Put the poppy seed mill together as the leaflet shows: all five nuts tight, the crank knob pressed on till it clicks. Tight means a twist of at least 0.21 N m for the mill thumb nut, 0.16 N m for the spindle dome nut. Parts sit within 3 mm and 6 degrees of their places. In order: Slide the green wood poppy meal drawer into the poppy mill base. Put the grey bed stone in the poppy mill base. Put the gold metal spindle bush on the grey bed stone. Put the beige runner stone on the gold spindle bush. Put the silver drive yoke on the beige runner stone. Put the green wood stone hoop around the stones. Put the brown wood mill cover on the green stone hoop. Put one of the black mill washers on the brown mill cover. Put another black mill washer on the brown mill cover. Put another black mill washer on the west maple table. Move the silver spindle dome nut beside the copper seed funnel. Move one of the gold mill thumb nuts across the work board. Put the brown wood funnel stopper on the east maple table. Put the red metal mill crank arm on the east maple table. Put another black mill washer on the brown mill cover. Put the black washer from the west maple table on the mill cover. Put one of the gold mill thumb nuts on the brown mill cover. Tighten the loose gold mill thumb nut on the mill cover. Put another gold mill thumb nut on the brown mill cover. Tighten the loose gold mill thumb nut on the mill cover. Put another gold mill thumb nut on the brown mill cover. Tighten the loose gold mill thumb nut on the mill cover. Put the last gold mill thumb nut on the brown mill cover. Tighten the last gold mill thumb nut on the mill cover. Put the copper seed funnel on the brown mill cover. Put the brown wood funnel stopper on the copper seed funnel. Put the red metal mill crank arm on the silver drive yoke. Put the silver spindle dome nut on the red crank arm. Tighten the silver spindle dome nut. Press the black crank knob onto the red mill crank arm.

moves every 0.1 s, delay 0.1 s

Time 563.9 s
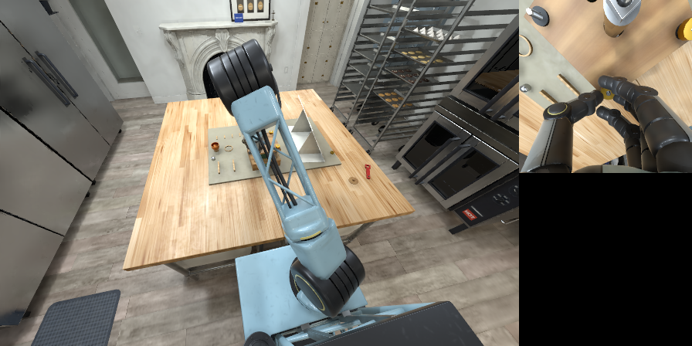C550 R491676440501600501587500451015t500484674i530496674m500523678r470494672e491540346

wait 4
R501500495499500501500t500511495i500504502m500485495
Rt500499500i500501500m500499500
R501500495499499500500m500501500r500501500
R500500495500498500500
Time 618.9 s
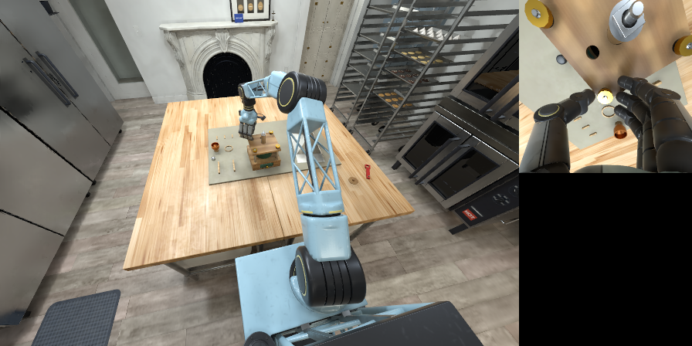C550 R484676477500600500467500405036t500470676i530529678m500529678r470528678e532565381

R499500500500484500500
hold
hold
hold
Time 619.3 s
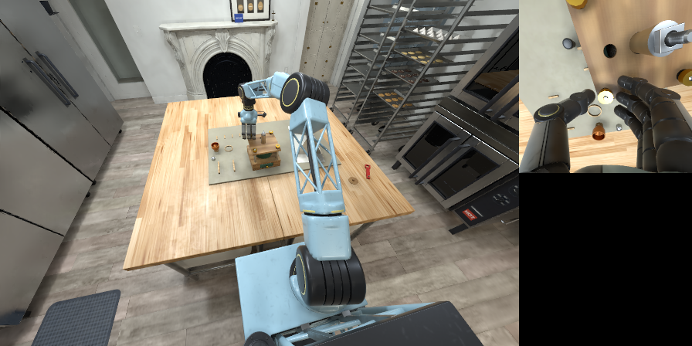C550 R484676477500600500495500400036t500470676i530529678m500529678r470528678e534567381

Rt500502500i500498500m500497500r500498500
Rt500505500i500496500m500495500r500495500
R500500500500501500500i500496500m500495500
R500500500500502500500t500505500i500496500m500495500r500495500
R500500500500502500500t500505500i500496500m500495500r500495500
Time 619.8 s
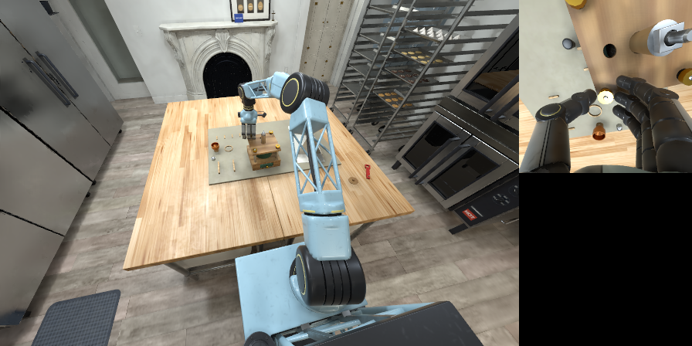C550 R484676477500600500494500400029t500473676i530526678m500525678r470525678e534567381

R500499499500503500500i500496500
R500499499500508500500t500502499i500500499m500499499r500500499
R500500500500513500500t500506497i500499499m500497498r500499499
R500500500500519500500t500510496i500497499m500495498r500497499
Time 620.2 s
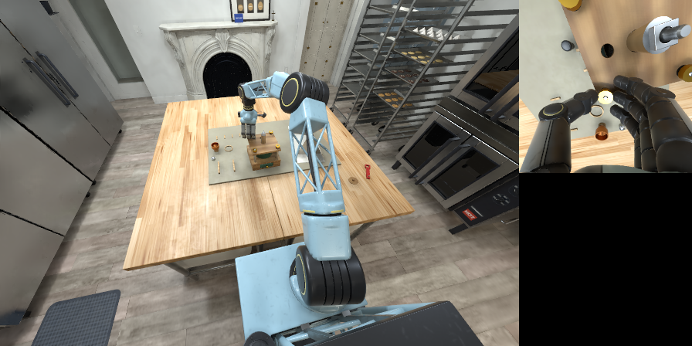C550 R484676477500600500488500401024t500475676i530522678m500522679r470520678e533566381

R501500500500526500500t500510496m500494498
R500499499500535500500t500510497i500497499m500493498r500497499
R500499499500542500500r500498499
R500499499500546500500m500492498
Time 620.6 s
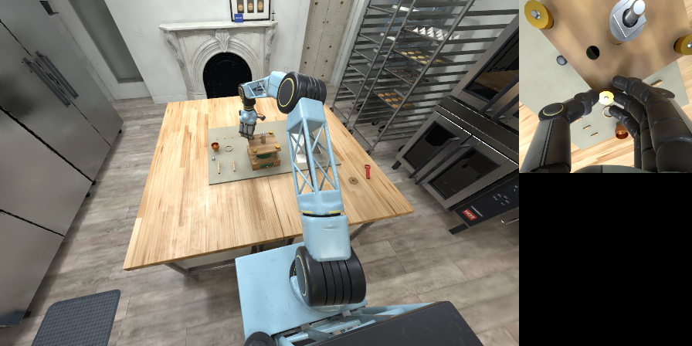C550 R484676477500600500452500412022t500477675i530519676m500523678r470518677e530565380

R500499499500546500500i500499500
R499499499500546499500r500499500
R499499499500546499500
R499499499500546500500i500499500m500491498r500499500
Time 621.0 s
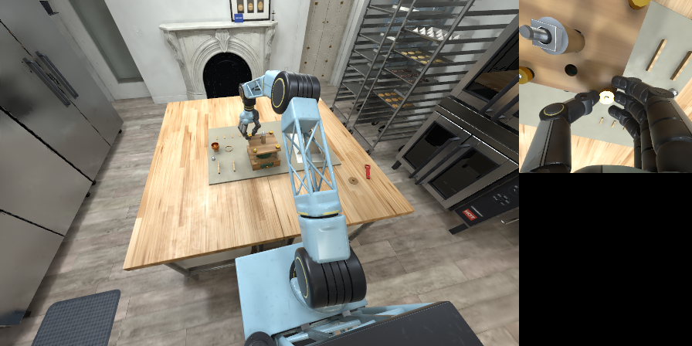C550 R484676477500600500408500462022t500478675i530518676m500523678r470517676e524563378

R499499499500546500500t500509497
R499499499500546500500r500499500
R498500499500546500500
R498500499500546500500
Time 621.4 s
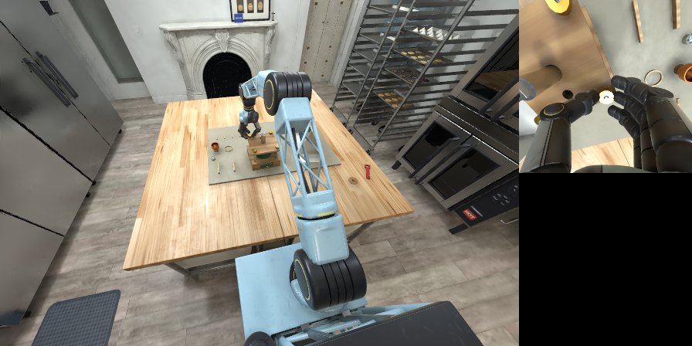C550 R484676477500600500404500529022t500478675i530517676m500523678r470516676e518562376

R498500500499546500500
R498500500499546500500t500508498
R498500500500546499500m500492498r500501501
R498500499500545499500i500501501
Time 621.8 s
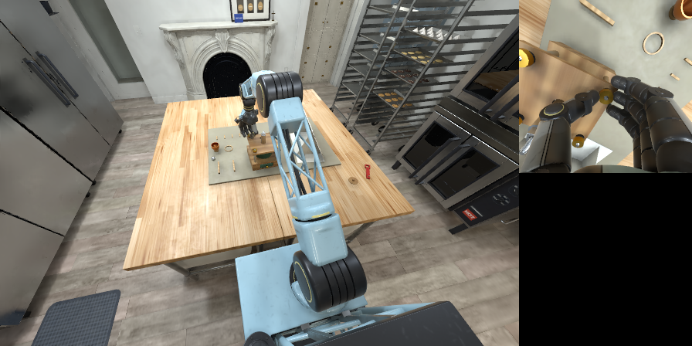C550 R484676477500600500444500583022t500478675i530517676m500523678r470515676e512562375

R498500499500545500500t500507498
R499500500500546500500t500505498i500502501m500494498r500501500
R499500500500546500500t500504498r500502500
R499500500500546500500t500503499m500495499
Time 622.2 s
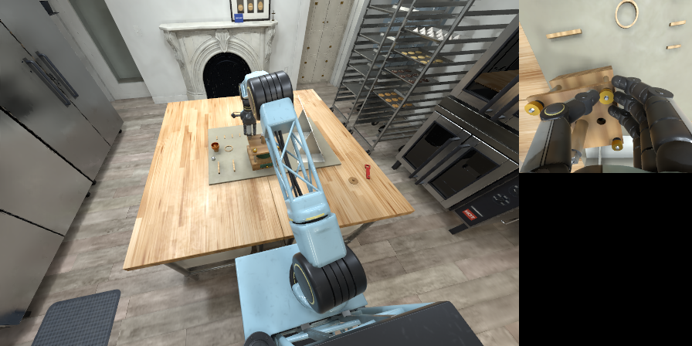C550 R484676476500600500508500600022t500478676i530518677m500523679r470516677e505562373

R499500500500546500500i500502500
R499500500500546500500t500504499i500501500m500493498e481506496
R499500500499546500500
R499501500499546500500t500505498i500499500m500492498r500499500
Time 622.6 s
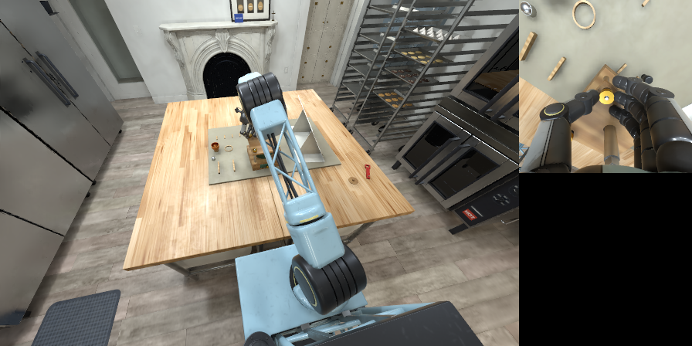C550 R484676477500600500569500572023t500478676i530520677m500524679r470518677e499564371

R499501500500546500500m500491497
R499500499500545500500m500491498
R499500499500545500500
R499501499500546500500t500504499m500492498
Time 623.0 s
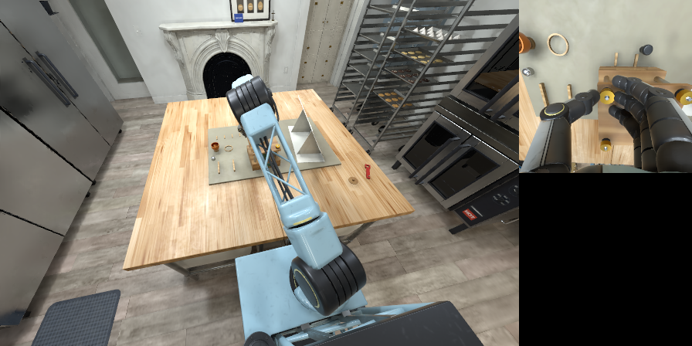C550 R484676477500600500599500512022t500478675i530519677m500524679r470517677e493566370

R499501499499546500500m500491497
R499501499499544500500m500492498
R500501500500538500500t500503499
R499501499500529499500m500493498
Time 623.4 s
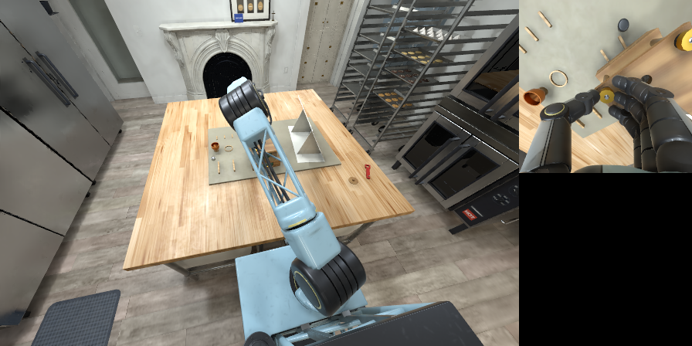C550 R484676477500600500585500448022t500479675i530519677m500524679r470517677e488569368

R499501499500516500500m500492498
hold
Rm500493498
Rm500492498
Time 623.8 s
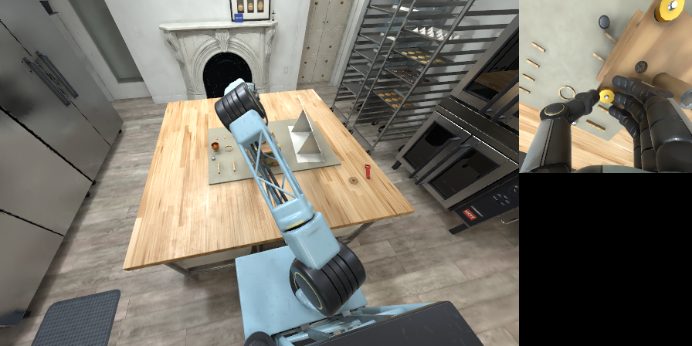C550 R484676477500600500568500426022t500478675i530519677m500524679r470517677e485570368

Rt500502499m500495498
R500501499499498500500t500501500m500499500
R499501499499496500500t500499500m500501500
R499501499500494500500i500501500r500501500
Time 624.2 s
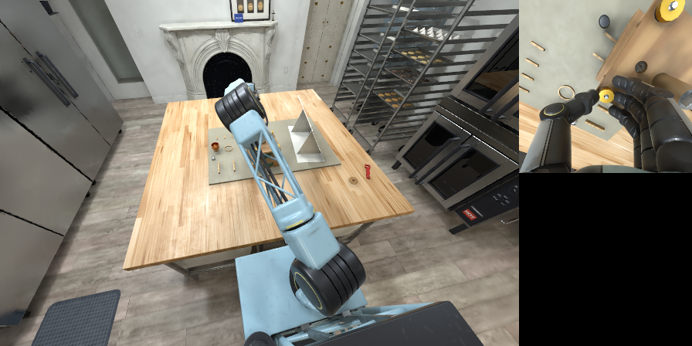C550 R484676477500600500569500427023t500478676i530519677m500524679r470517677e485570368

R500500498501490500500t500499500i500502500m500501500r500502500
R501499498500484500500t500498500m500501500
R501500498500478500500t500496500i500505500m500504500r500505500
R501500497500468500500t500494500i500505501m500503500r500507501
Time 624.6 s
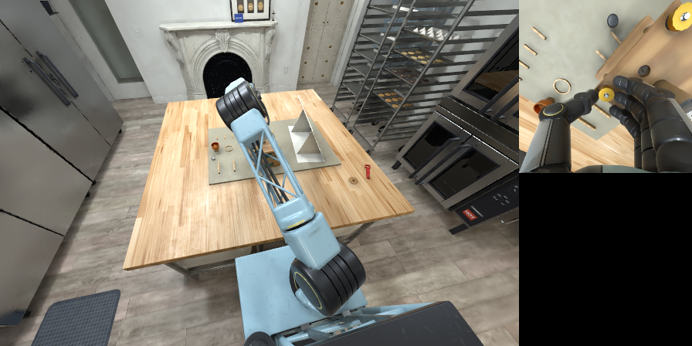C550 R484676476500600500581500441027t500476676i530521677m500526679r470519677e486569368

R502499496500459500500i500505501e508492500
R502499497500455500500t500497500m500500499r500504501
R501500497500455500500r500503500
R502500498500455500500i500501500r500502500
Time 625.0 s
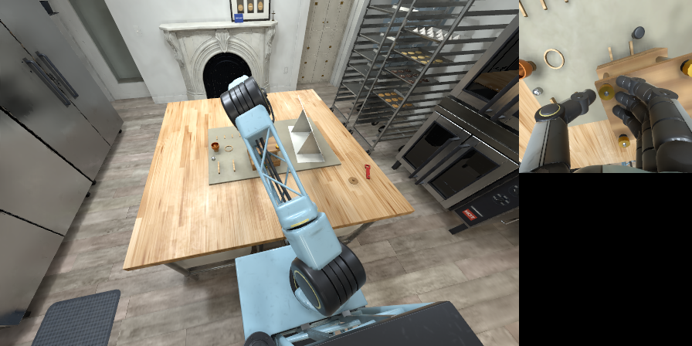C550 R484676475500600500600500497033t500471676i530526678m500527678r470525678e490566368

R503499499500455500500
R504499501500455501500
R504500502500455501500
R504500503500454500500
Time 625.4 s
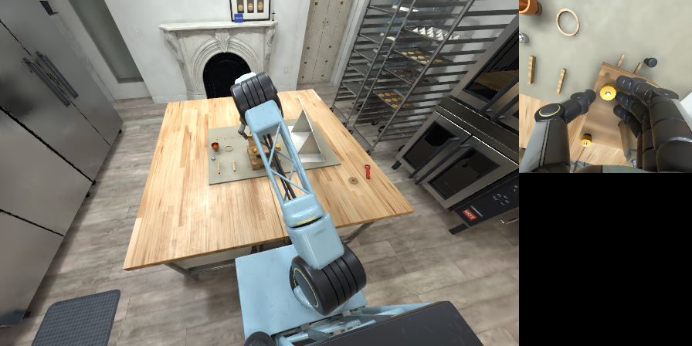C550 R485676475500600500580500560033t500471676i530527678m500527678r470527678e497563369

R503500503500453500500
R502499503500453500500
R502499503500454501500
R501499504500454501500
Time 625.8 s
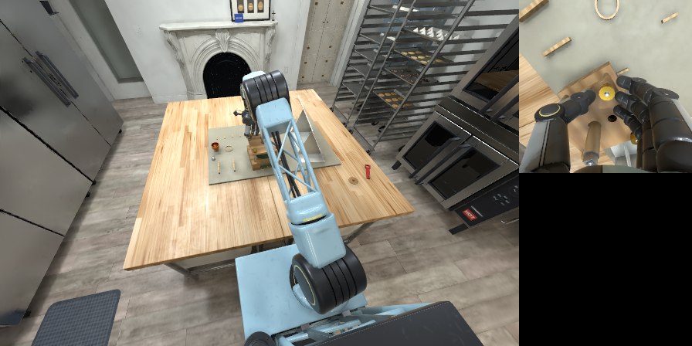C550 R486676476500600500523500597033t500471676i530527678m500527678r470527678e504562372

R501500504500453500500
R500500504500453500500
R499500503500454500500
R499500503500454501500
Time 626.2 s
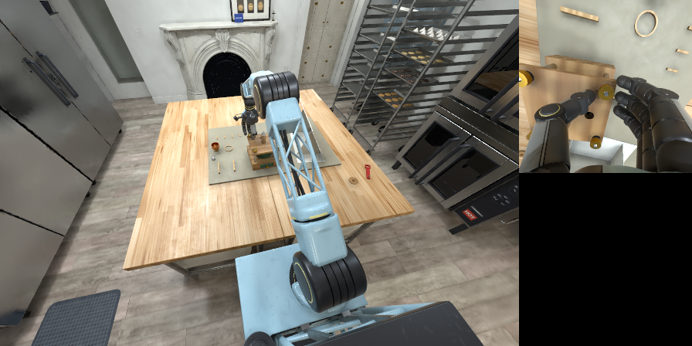C550 R486676478500600500456501590033t500471676i530527678m500527678r470527678e511562375

R498500503500453501500
R498500503501453500500
R497500501501453500500
R497500500500454500500
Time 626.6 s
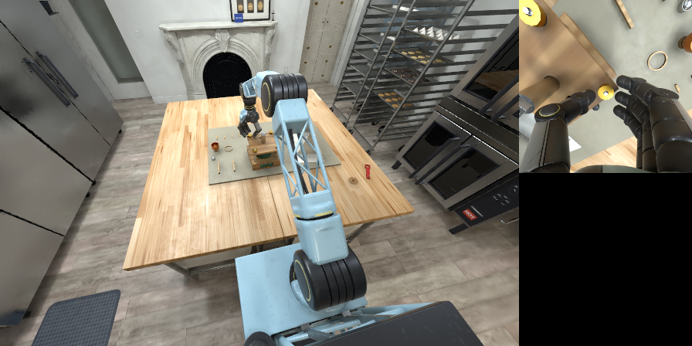C550 R485676479500600500409500540033t500471676i530527678m500527678r470527678e517564377

R497500501500454500500
R497500501500453500500
R496500499500453500500
R497500499500453500500
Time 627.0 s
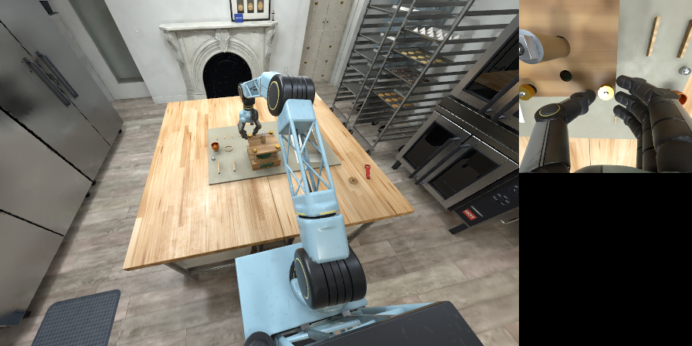C550 R483676479500600500404500472033t500471676i530527678m500527678r470527678e522565379

R497500498500453501500
R498499498500454501500
R498499497500454500500
R498500497500455500500
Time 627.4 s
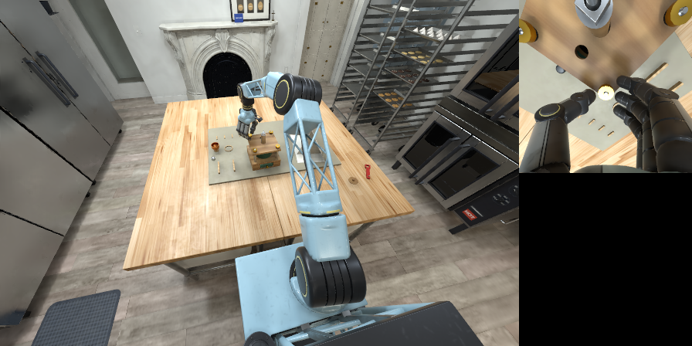C550 R482676478500600500444500417033t500471676i530527678m500527678r470527678e528566381

R498501497500460500500
R500500498500469500500
R500500498500483500500
hold
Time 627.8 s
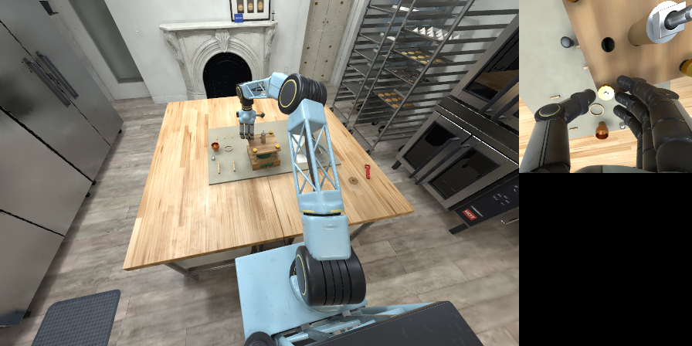C550 R481676477500600500493500400033t500471676i530527678m500527678r470527678e532568382

R500500500
hold
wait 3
R500499500t500502500i500498500m500499500r500498500
Rt500505500i500495500m500496500r500496500
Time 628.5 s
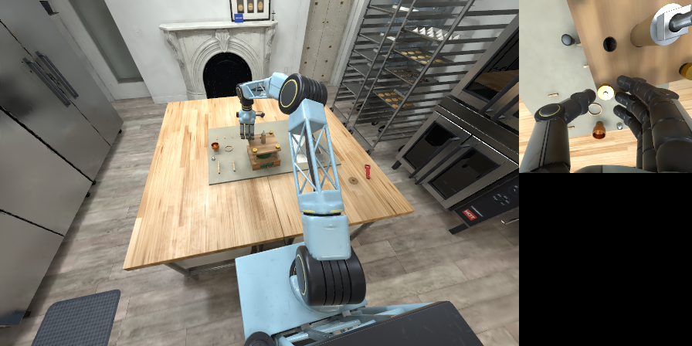C550 R481676477500600500494500400033t500471676i530527678m500527678r470527678e533568382

Rr500496500
R500500500500501500500t500505500i500495500m500496500r500496500
Rt500505500i500495500m500496500r500496500
Rt500505500i500495500m500496500r500496500
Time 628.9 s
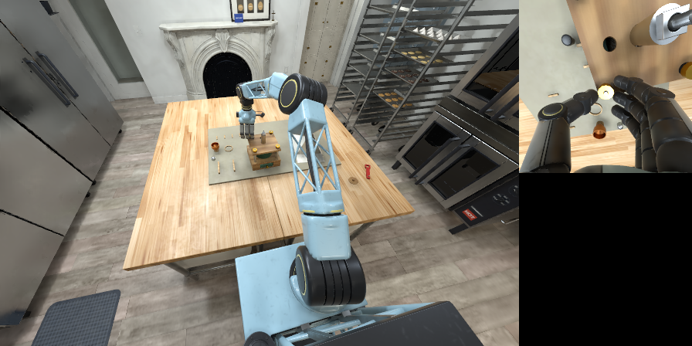C550 R481676477500600500494500400024t500476676i530521678m500523678r470522678e532568382

R500500500500501500500t500499500i500495500m500496500r500496500
Rt500499500i500495500m500501500r500496500
R500500500i500495500m500501500r500496500
R500500500500501500500i500495500r500496500
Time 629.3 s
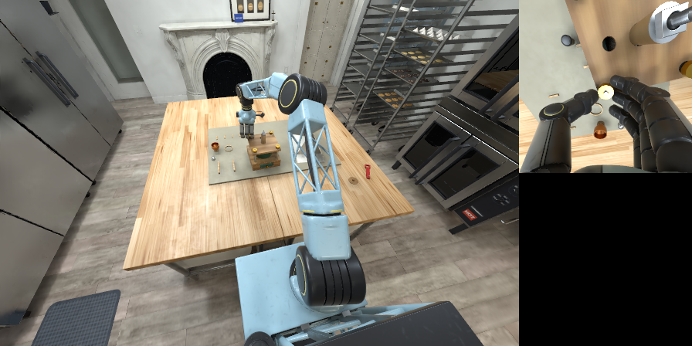C550 R481676477500600500493500400022t500476676i530515678m500522678r470518678e532568382

R500500500500502500500i500495500r500496500
R500499500500504500500i500495500r500496500
R500499501500509500500i500495500r500495500
R500500501500515500500r500495500
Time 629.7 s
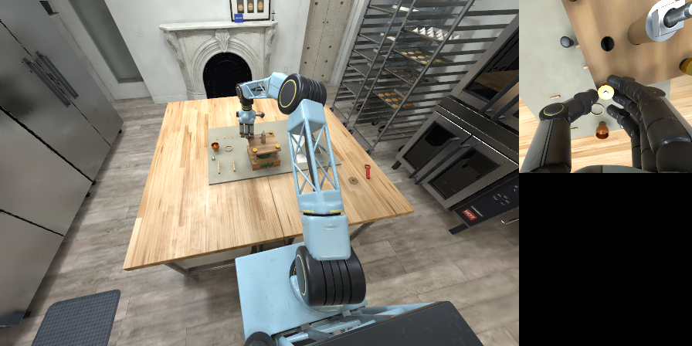C550 R481676477500600500488500401023t500476676i530510678m500522678r470513678e532568382

R500500502500528500500i500500499r500495500
R501500503500540500500t500505498i500497498m500497499r500498499
R501500503500546500500t500516494i500492496m500491497r500494497
R502500503500547500500t500526489i500487495m500486496r500489495
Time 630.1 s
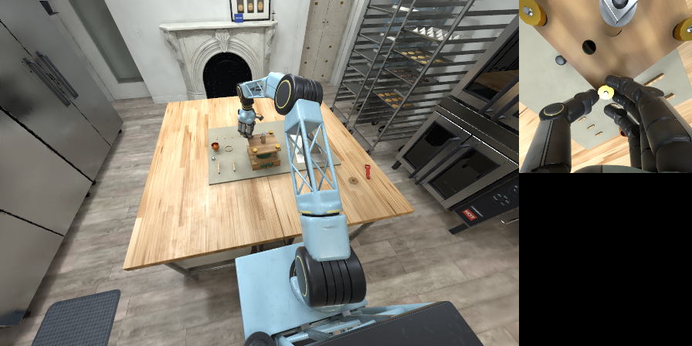C550 R482676478500600500445500417020t500478675i530507677m500521678r470508677e529567381

R503499502500547500500t500527488i500485494m500484495r500489495
R503499501500547500500m500484494r500492496
R502499500500547500500t500525488i500486494m500481493
R502499499500547500500
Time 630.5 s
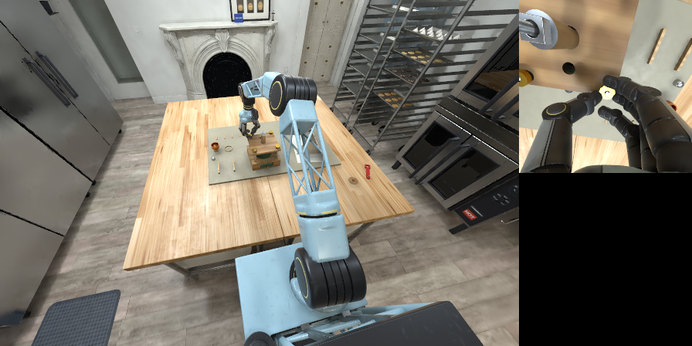C550 R483676479500600500404500472016t500482675i530504677m500522678r470497672e524566380

R501499499500547499500r500499500
R501499498500547499500
R501499498500547500500
R500499497500547500500
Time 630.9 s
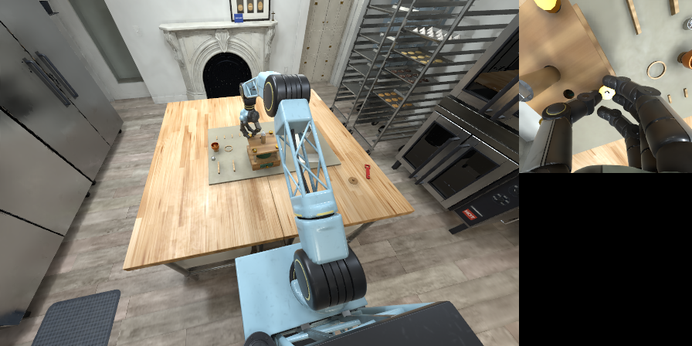C550 R485676479500600500408500540016t500482675i530503677m500521678r470496672e519564378

R500499497500547499500e480497493
R499499497500548499500
R498499497500548500500
R498499497500547500500
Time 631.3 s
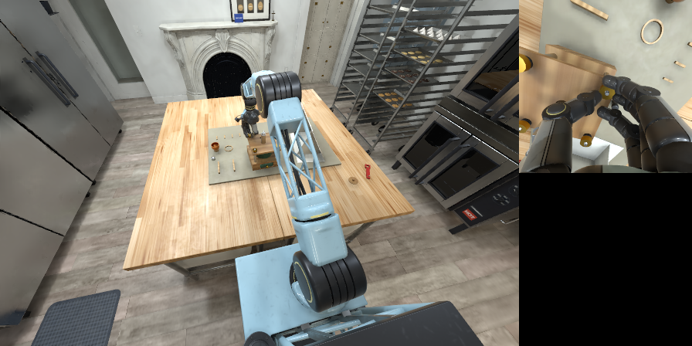C550 R487676478500600500456500590016t500482675i530503677m500521678r470495672e512562375

R497499497499547500500
R497499497499547500500
R496499497500546500500
R496499498500542500500
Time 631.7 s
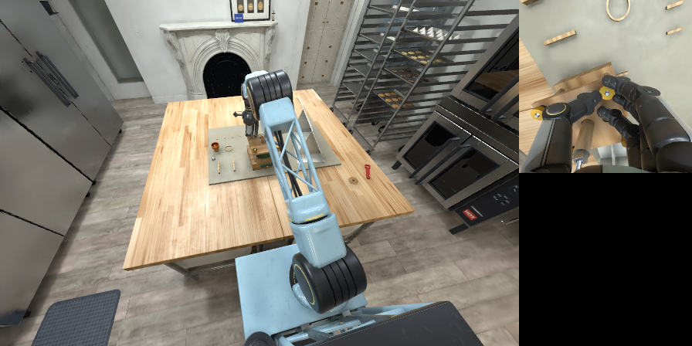C550 R486676476500600500524500597016t500482675i530502677m500522678r470495672e506561373

R496499499500535500500
R497499500500521500500
R498499500500508500500
hold
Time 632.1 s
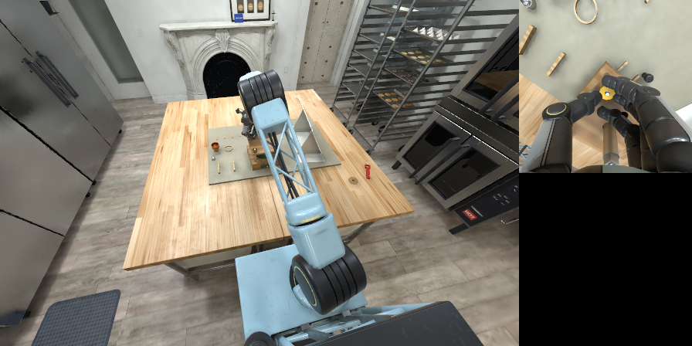C550 R486676475500600500562500579016t500482675i530502677m500522678r470495672e501561371

hold
hold
Rt500524488i500489495m500479492
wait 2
R498499501499505500500
R498499500499512500500
R498499500500520500500
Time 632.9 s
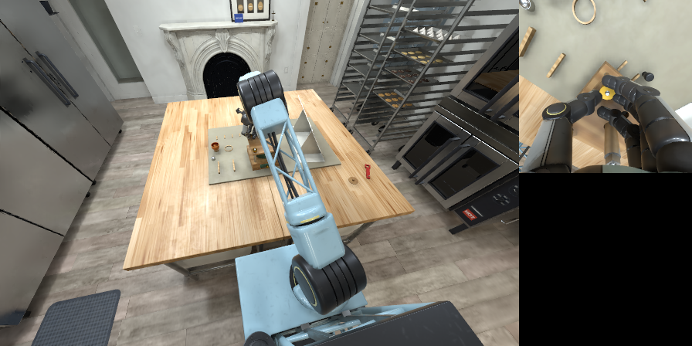C550 R485676475500600500564500577016t500482675i530502677m500522678r470495672e500562370

R497499499500526501500
R497499499500528501500
R498499499500529500500
R498499499500529500500
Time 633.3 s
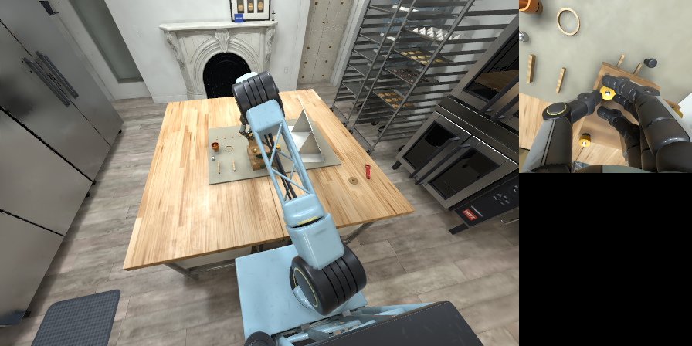C550 R485676474500600500587500550016t500483674i530502677m500522678r470495672e497562369

R498499499499528500500
R498499498499524500500
R499499498500519500500
R500499498500511501500
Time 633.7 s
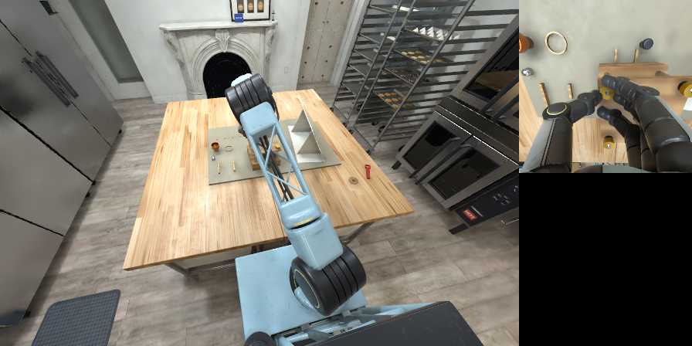C550 R484676474501600500599499513017t500483674i530501676m500523678r470495672e493564368

Rt500523489i500492496m500478492
Rt500522489i500497499m500476491r500499500
hold
hold
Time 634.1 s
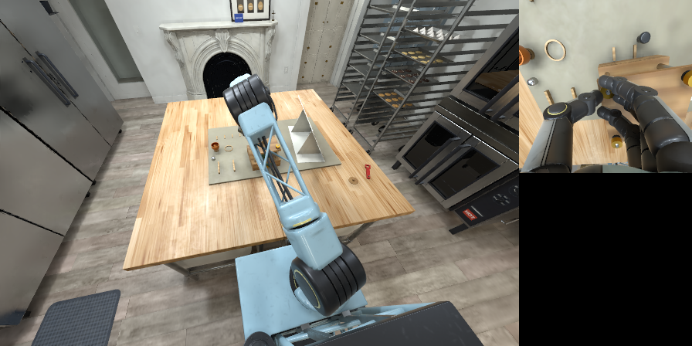C550 R484676474500600500600500503015t500484674i530497674m500522678r470495672e492564368

hold
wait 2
R501499499500505500500
R500499499500512500500
R500499499500519500500t500523489i500499500m500475490e491504498
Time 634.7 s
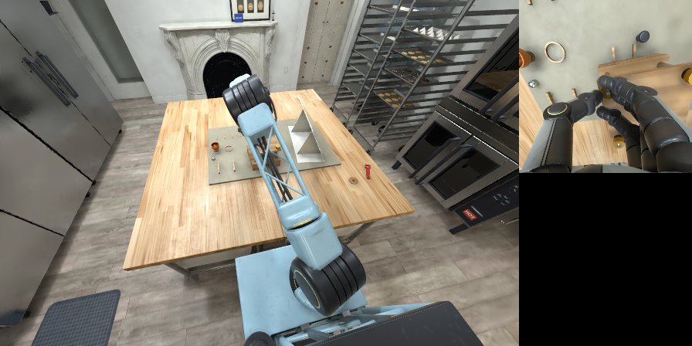C550 R483676474500600500600500498016t500484674i530496674m500523678r470495672e492564368

R500499499500523500500
R500500499500526500500
R501500499500526501500i500503502m500474490
R502500499499522501500
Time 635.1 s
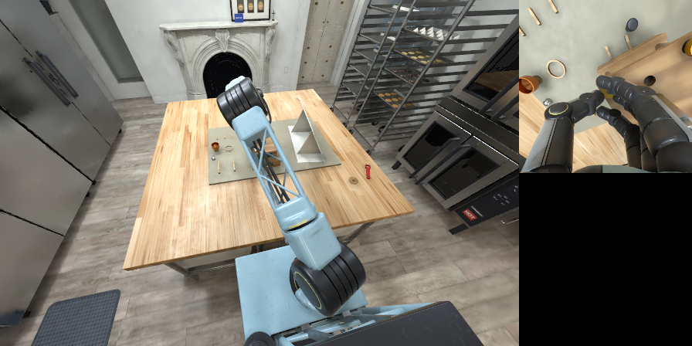C550 R482676474500600500593500464013t500486674i530493673m500522678r470495672e488566367

R502500499499516500500i500507504m500473489
R503500499500509500500
R504500499500503500500t500520490i500509506m500473489r500498500
hold
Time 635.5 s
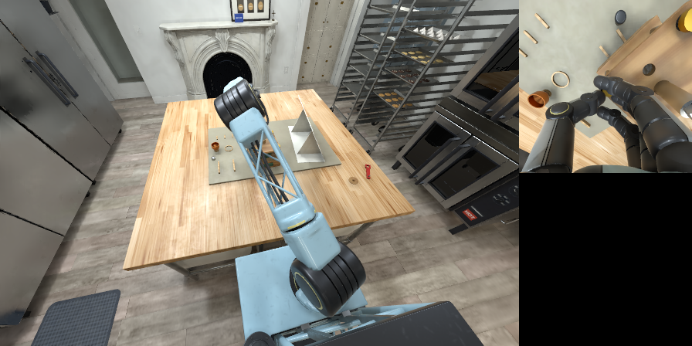C550 R482676474500600500584500446008t500488673i530489671m500519678r470495672e486567366

hold
Rt500521489i500511506m500474488r500498499
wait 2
R504501500500505500500
R504501500499512500500i500512507
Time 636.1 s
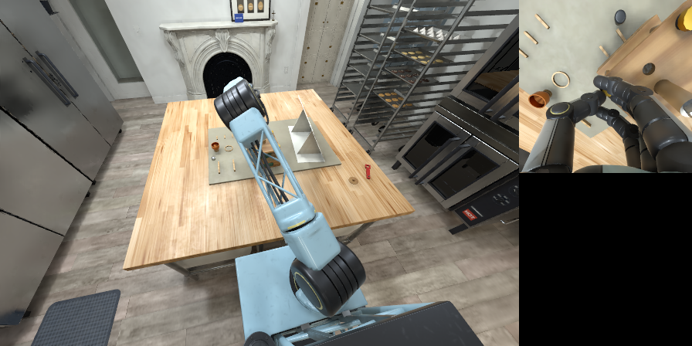C550 R482676474500600500584500445006t500489673i530489672m500519678r470492671e486567366

R504501501499519499500
R504501501499524499500m500474488
R505502501500523500500
R506502501500518500500t500513493m500474487r500499500
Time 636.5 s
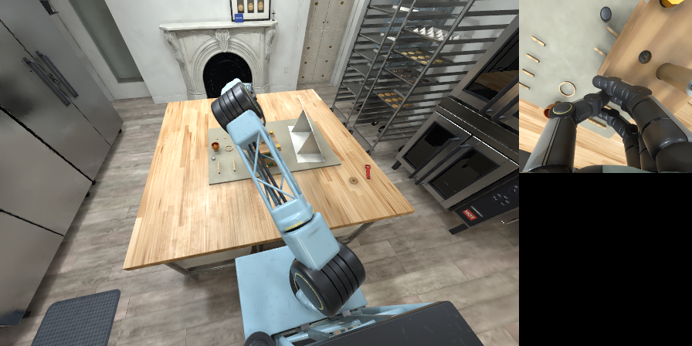C550 R481675475500600500564500423000t500497670i530487671m500515677r470492671e484569366

R507502500499510499500t500512493i500505500m500485495r500501500
R507503500
Ri500502501r500499501
Rt500512494r500499500
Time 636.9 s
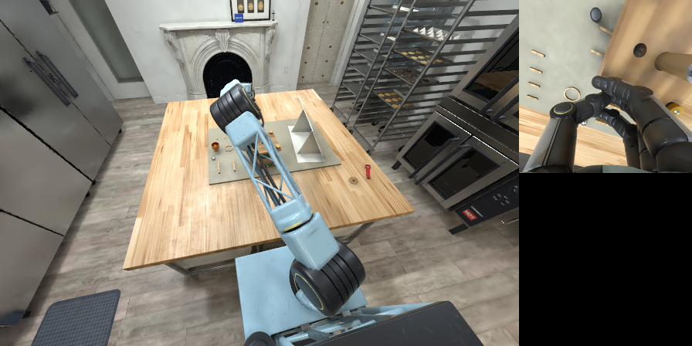C550 R480675475500600500554500416000t500498669i530487669m500515677r470492671e483570366

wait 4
Rt500509495i500506503m500488496r500503502
R507503500500499500500t500495501i500513504m500497498r500516505
Rt500479505i500529507m500508500r500528506
R507503500500498499500t500474506i500535508m500512501r500531505
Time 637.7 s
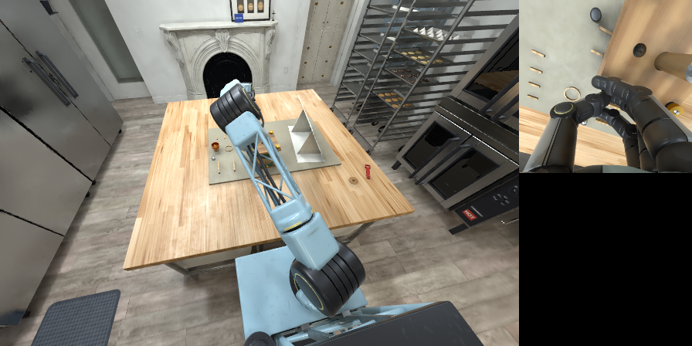C550 R480675475499600500554500416000t500497670i530487669m500515677r470495673e483570366

R507503499500496499500t500473506i500538510m500513502r500521503
R504505498499493500500t500479504i500535510r500512501
R503506497499488500500t500493501i500534509m500503500
R503507496499481500500t500501500i500539509m500499500
